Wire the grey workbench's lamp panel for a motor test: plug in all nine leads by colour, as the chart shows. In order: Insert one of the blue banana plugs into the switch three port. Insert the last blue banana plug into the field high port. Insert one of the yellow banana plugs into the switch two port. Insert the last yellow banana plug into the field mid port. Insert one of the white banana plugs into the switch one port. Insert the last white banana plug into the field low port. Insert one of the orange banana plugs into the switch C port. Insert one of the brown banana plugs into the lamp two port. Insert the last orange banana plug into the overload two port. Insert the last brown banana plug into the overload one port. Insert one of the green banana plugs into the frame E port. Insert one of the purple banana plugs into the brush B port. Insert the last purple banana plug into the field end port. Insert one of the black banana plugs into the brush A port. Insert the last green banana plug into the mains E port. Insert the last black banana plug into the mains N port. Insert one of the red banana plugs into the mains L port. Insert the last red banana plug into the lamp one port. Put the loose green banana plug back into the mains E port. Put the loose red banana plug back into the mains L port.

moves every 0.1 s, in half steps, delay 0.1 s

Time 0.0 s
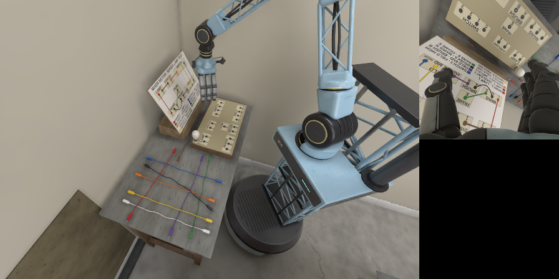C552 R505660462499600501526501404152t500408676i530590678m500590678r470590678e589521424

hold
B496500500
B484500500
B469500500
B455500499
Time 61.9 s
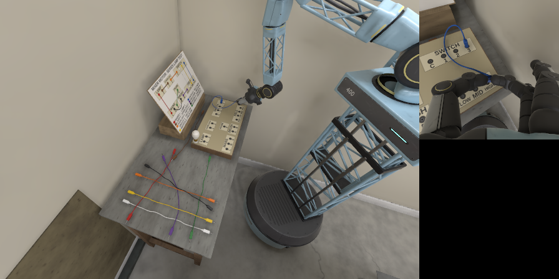C552 R568705493458571557575492566004t500486658i530595676m500513659r470595676e572545460

R504528500512496511500
R502524501t500508495m500489494r500499500e494546499
R500518500t500507496i500499500m500490495
Rt500505497m500494497r500499500
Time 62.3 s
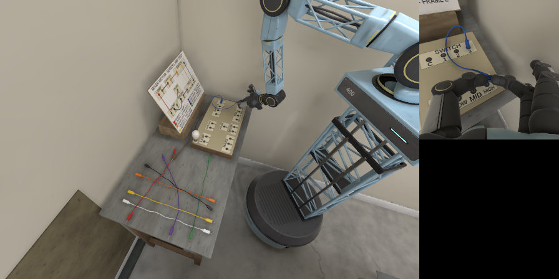C552 R568709493452564560574492567004t500486658i530595676m500513659r470594677e571555461

hold
hold
Rr500501500
hold
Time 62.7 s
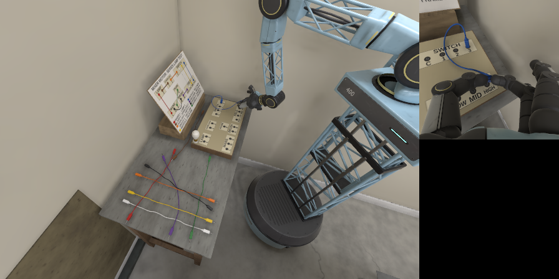C552 R569710493452563560574492567004t500486658i530594676m500513660r470594676e571555461

hold
R500486500
R500470500
R500460500
R500464500
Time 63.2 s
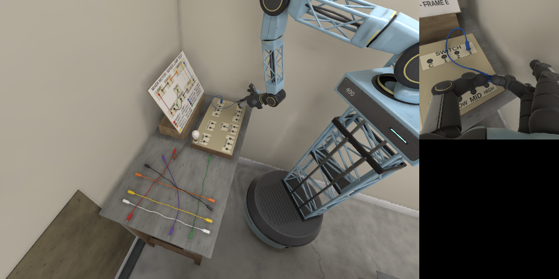C552 R569705493452563560574492567004t500486658i530594676m500513660r470595676e571550460

R500478500
hold
hold
hold
hold
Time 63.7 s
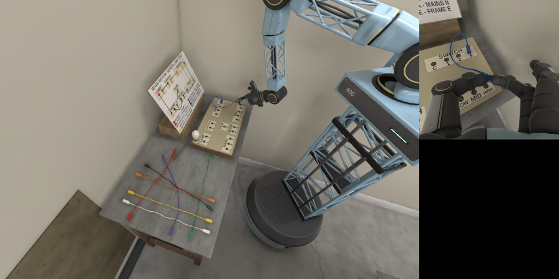C552 R569703493452564560574492567004t500486658i530594676m500513660r470595676e571547460

R496500500495502497500
R492502498488502494500
R485504499478506486500i500501500
R479506498470508480500t500506497m500492497
R472506497465510476500t500507496m500491495
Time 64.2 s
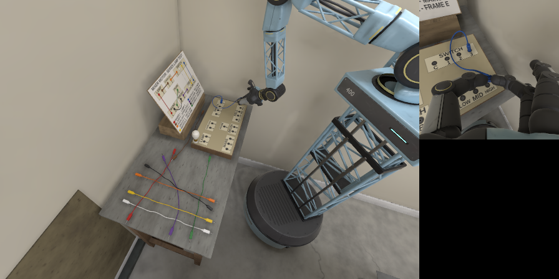C552 R567704493458572555575494566004t500486658i530595676m500513660r470595676e573539460

R473506495462510474500m500490495
R472506497460508473500t500508495m500488493
R472506497460508473500t500509495m500487493
R472508497460508473500
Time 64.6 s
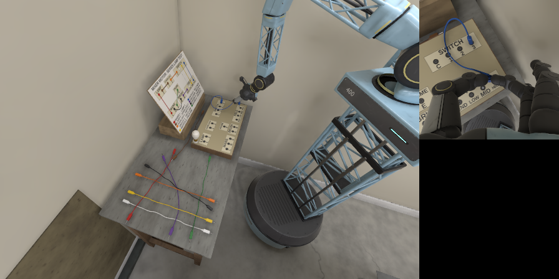C552 R562706492475590537579496562004t500486658i530595676m500514660r470595676e575528458

R470508496460510473500
R470506496461508471500
R470506496461508471500
R470508496460508473500
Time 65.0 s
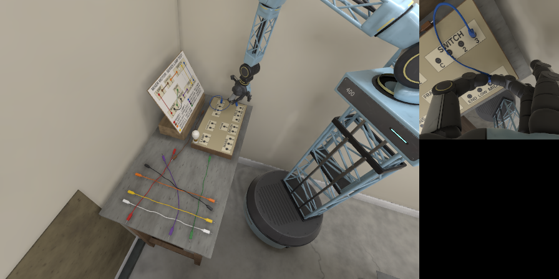C552 R557708491496599513582496557004t500486658i530595676m500514660r470595676e575528458

R472510497460508473500e501552521
R472512497460508473500
R472512497460506473500
R475516496464504477500
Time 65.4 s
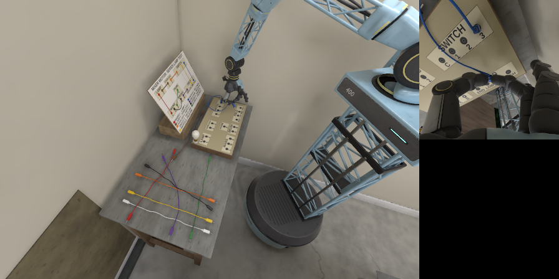C552 R552710490516598486584494553004t500486659i530595676m500514660r470595676e574541462

R483522498472504484500
R491530500482502491500
R496534500491502495500i500499500
R497534496t500506497m500491496r500499500
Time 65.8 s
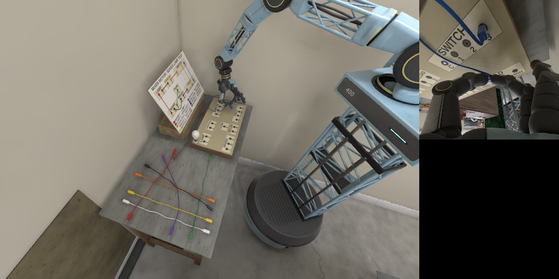C552 R549715489526592470585493553004t500486659i530595676m500514660r470595676e574555464

R499530497t500505497m500493497
R501522498
R501518498t500506496m500491495r500501500
R499512497t500507496m500490494
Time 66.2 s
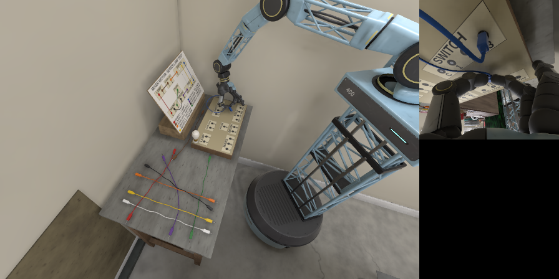C552 R549720489527592470585492552004t500486658i530600673m500514661r470593677e573560464

Ri500494503m500488494
Rt500508495m500487493
Rt500509495m500486492
hold
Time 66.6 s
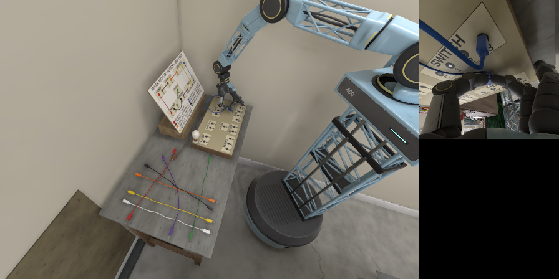C552 R549721489526592470585493553004t500486658i530601673m500514661r470595677e573560464

hold
Rt500505497i500496502m500491496
Rt500501499i500499500m500498499
Rt500499500i500499500m500501500
Ri500499500
